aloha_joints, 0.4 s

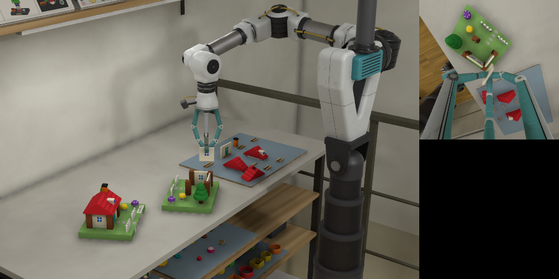R joints 99 3 -107 84 -80 75 -51, 444 152 151, 0 0 -100, 65 -76 0, 1, tips 0 -10 199, 4 4 199, -5 4 199. Torso joints 401. Base. Camera -922 1676 1001, 62 -69 -37, -75 -66 0
[1.720, 0.048, -1.864, 1.468, -1.405, 1.308, -0.895, 0.01, 0.000, -0.010, 0.199, 0.004, 0.004, 0.199, -0.005, 0.004, 0.199, 0.401, 0.000, 0.000, 0.000]

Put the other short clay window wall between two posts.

[1.685, -0.146, -1.876, 1.332, -1.392, 1.280, -0.725, 0.04, 0.000, 0.003, 0.194, -0.011, -0.007, 0.191, 0.011, -0.006, 0.191, 0.400, 0.000, 0.000, 0.000]
